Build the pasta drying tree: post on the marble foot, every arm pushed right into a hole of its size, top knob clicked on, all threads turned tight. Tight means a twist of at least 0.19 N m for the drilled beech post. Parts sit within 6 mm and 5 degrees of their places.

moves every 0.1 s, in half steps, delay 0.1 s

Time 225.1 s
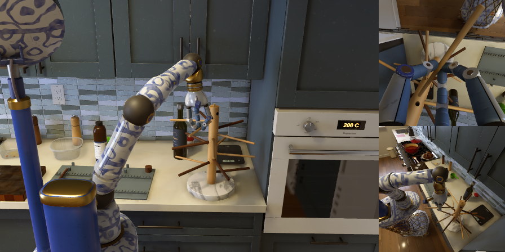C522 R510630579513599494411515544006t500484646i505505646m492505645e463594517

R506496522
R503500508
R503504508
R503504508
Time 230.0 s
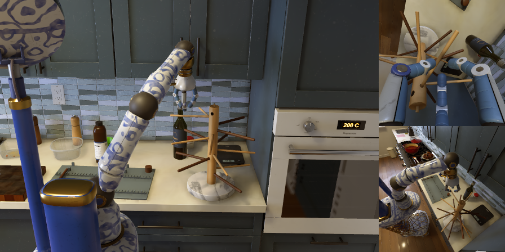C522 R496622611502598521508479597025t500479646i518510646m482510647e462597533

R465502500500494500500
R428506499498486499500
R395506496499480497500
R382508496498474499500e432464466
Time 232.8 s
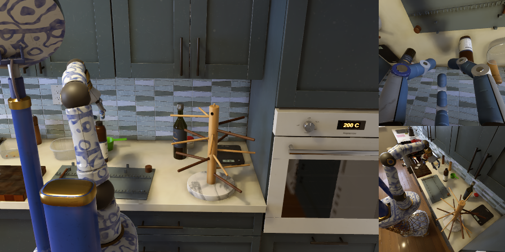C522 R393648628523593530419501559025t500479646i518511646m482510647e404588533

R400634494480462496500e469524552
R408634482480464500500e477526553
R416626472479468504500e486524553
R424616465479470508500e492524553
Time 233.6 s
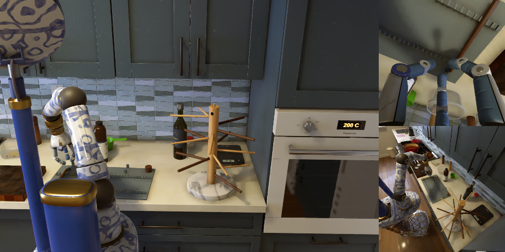C522 R358698616510599509402509515025t500479646i518511646m482510647e398599555

R461542465487486514500e510514528
R469530471491490511500e510510522
R478518480494494508500e508508517
R488510488496496505500
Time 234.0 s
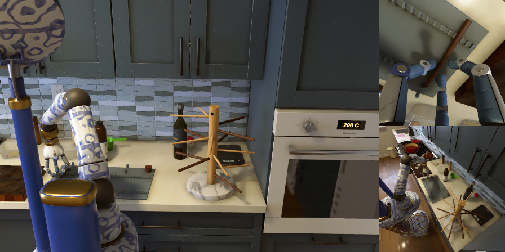C522 R349707608501600501400501506025t500479646i518511646m482510647e400602559

hold
hold
hold
R501520518
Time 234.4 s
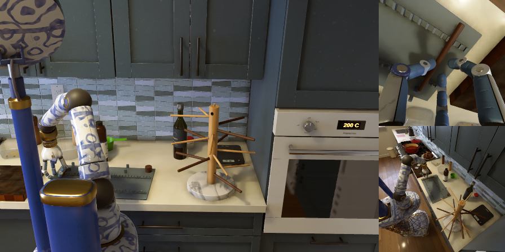C522 R348708607500600500400500505025t500479646i518511646m482510647e400602560

R503538534
R502540531
R501530518
R501518507
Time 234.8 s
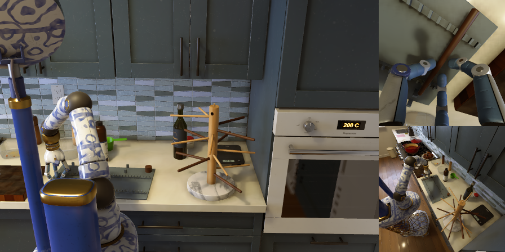C522 R348715613500600500400500505025t500479646i518511646m482510647e398607566

R501508503t500502500i498499500m502499500
R500502500t500504500i496497500m504497500
R501500498t500504500
Rt500504500i496497500m504497500
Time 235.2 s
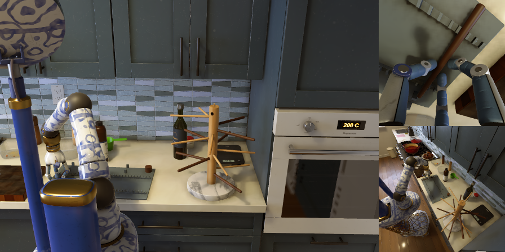C522 R348716613500600500400500505019t500482646i515509647m485509647e398608566

Rt500499500i496497500m505497500
Rt500499500i495497500m500500499
Ri495497500m499500500
Ri495497500
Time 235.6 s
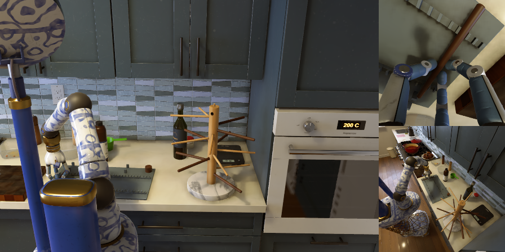C522 R348716613500600500400500505016t500481647i511507648m486508647e398608566

Ri494496499
Ri494495499
Rt500503499i496496497m503498498
Rt500506498i493494495m508496497
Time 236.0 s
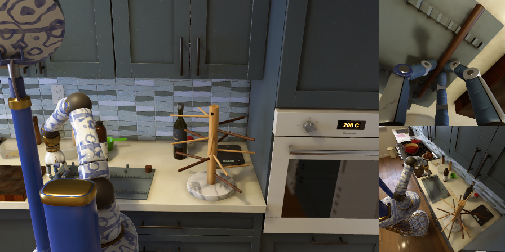C522 R348716613500600500400500505014t500481647i507506648m486508647e398608566

Rt500506497i493494494m508496496
R500494500t500506498
R500484500t500506498i496493497m502497499
R500470500
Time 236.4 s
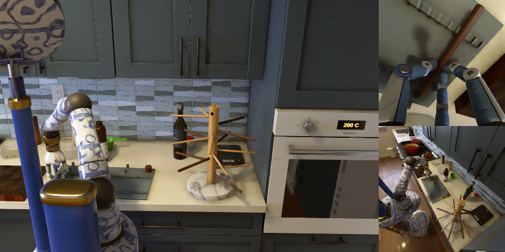C522 R348715613500600500400500505008t500482647i504506646m491506645e398607566

R503454499i497494498m503497498
R511432496500502500500
R523414493498504499500
R550412485499506497500
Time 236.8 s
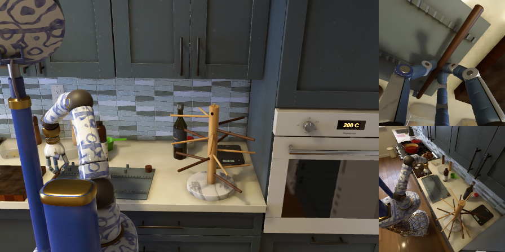C522 R351701613500600500400500506008t500482647i505505646m491506645e402601560

R579418478499506497500
R597426472499506497500
R602432470497508497500
R605436469498510495500t500507497i498494498
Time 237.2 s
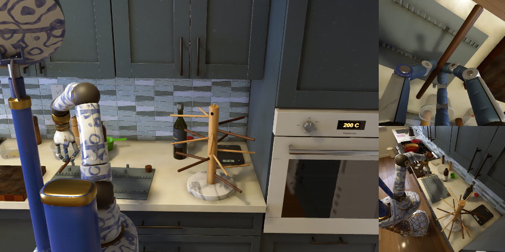C522 R370685607501600500401501511008t500482647i505505646m491506645e413591545

R607436470498510495500
R608434468495510496500i495495496
R605434469495510496500
R605436469498512495500
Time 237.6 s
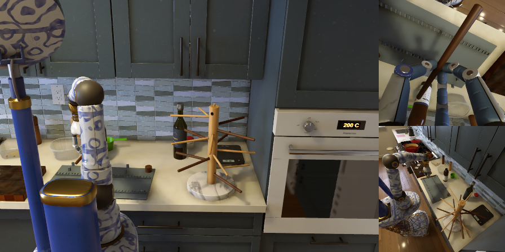C522 R392671601503600499402503518008t500482647i504506646m491506645e419585528

R605436469498512495500
R605436469496512494500
R607436470496512494500
R608438468498512495500
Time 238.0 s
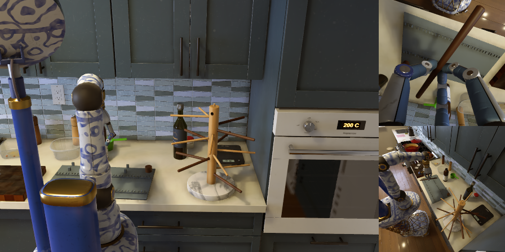C522 R415657595506600498404506527008t500482647i504506646m491506645e421584515

R609442469498512495500
R611444470496510494500
R611448470496510494500
R614452469498512495500
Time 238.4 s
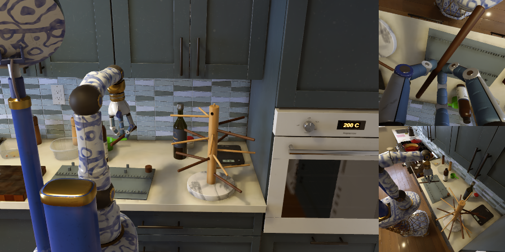C522 R438645588508600496406509534008t500482647i504506646m491506645e422584509

R615454467498512495500
R615458467498510495500
R617460466498508495500
R619464467498508495500
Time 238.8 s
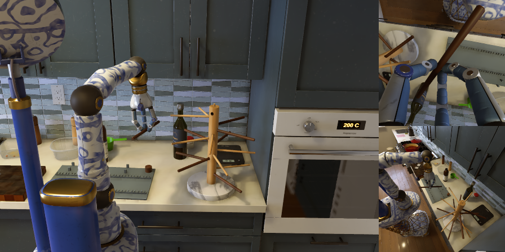C522 R462635581510599495409511541008t500482647i504506646m491506645e423584510

R619468467498508495500i496494497m504498498
R621470468498508495500
R619472467
R616474470499504497500
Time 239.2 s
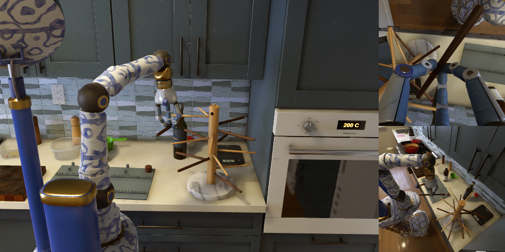C522 R491628573511599494412513545008t500482647i504506646m491506645e428584517

R610478478
R590492500
R564504519
R536506518
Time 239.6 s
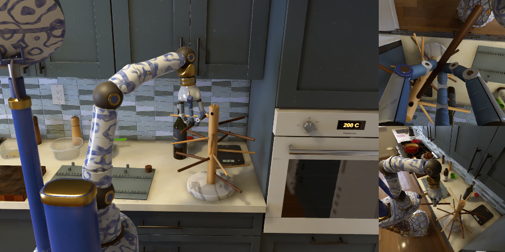C522 R507627573511599494412513546008t500482647i504506646m491506645e437587529

R514502508
R504500502
hold
hold
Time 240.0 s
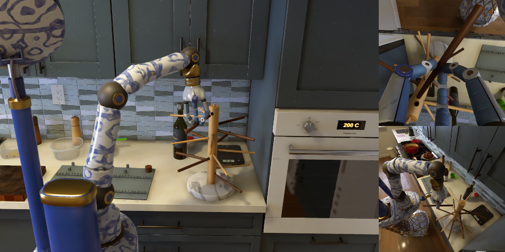C522 R508627574512599494412513546008t500482647i504506646m491506645e438587531

hold
R505500524
R511502546
R510502542
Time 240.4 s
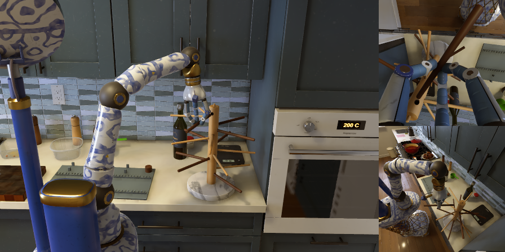C522 R510627581512599493412514546008t500482647i504506646m491506645e440589535

R508502521
R505500509501500498500
R503502508
R503504508
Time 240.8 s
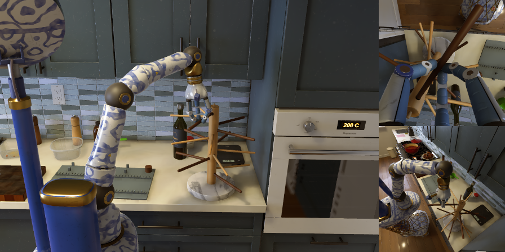C522 R511628583513599493412514546008t500482647i504506646m491506645e442590538

R502504505
R503502503
R502502505
hold
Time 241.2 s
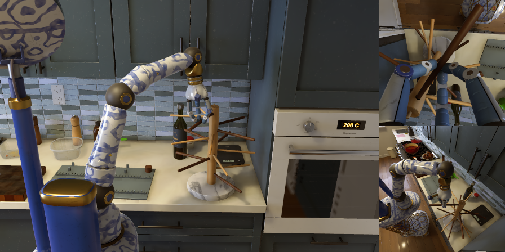C522 R511629584513599494412514546008t500482647i504506646m491506645e442590538

hold
hold
R499502502
R500502504
R502502505
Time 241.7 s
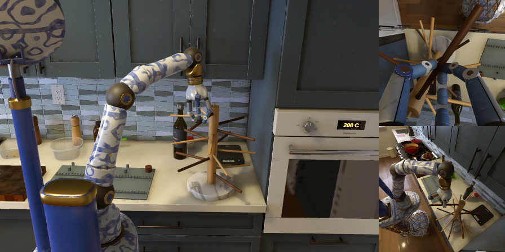C522 R511629584513599494412514546008t500482647i504506646m491506645e443590539

R503502503
R501502503
hold
hold
hold
